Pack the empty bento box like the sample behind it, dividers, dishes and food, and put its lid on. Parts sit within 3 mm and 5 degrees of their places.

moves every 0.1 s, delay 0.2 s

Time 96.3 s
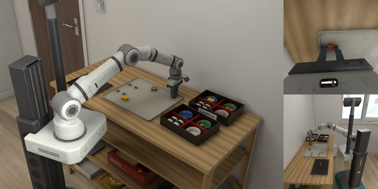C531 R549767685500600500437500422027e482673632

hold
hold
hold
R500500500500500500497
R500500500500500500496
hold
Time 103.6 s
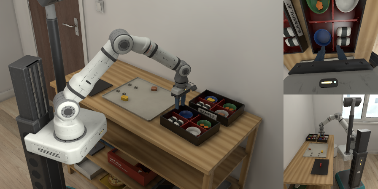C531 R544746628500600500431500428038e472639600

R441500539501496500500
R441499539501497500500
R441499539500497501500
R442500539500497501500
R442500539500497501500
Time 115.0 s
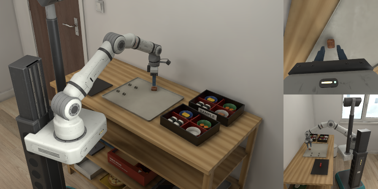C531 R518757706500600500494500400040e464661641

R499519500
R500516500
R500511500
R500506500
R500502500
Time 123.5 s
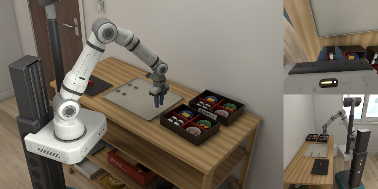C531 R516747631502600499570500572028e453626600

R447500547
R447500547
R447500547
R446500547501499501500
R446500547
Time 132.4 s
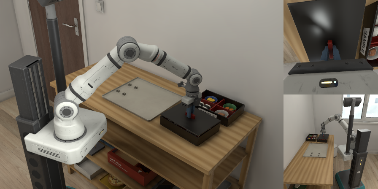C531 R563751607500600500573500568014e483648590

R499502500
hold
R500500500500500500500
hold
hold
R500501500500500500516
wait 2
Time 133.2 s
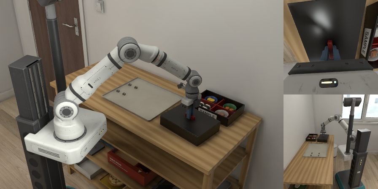C531 R563752607500600500573500569014e484648591

hold
hold
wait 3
R499494500
R499486500500500500540
R497474499500500500540
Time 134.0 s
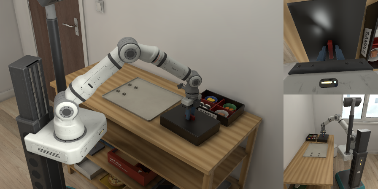C531 R563752607500600500573500569030e484648590

R493463498500500500540
R483452496500500500540
R473448494500500500540
R461452492500500500540
R453461490500500500540
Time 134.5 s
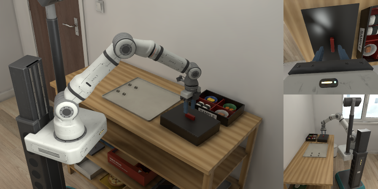C531 R558736606500600500573499569057e473637588

R452473490500500501540
R458482491
R470491494
R481496496
R491498498
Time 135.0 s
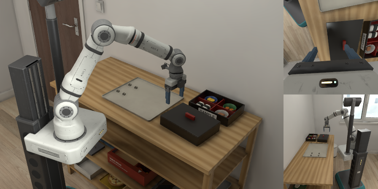C531 R537720602501600501573499569102e453623584

R497500499500500500500
hold
R500500500
hold
hold
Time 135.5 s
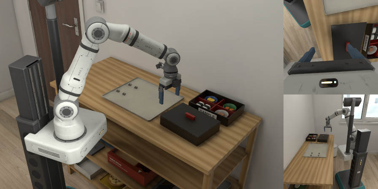C531 R533720601501600501573499569110e451622584

hold
hold
hold
hold
hold
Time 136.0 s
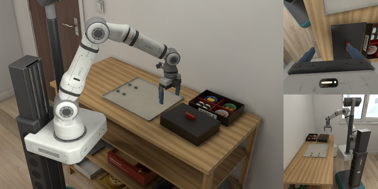C531 R533720601500600501573499569110e451622584

hold
hold
hold
hold
hold
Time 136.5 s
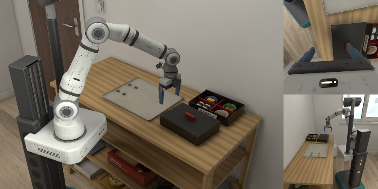C531 R533720601500600501573499569110e451622584

done
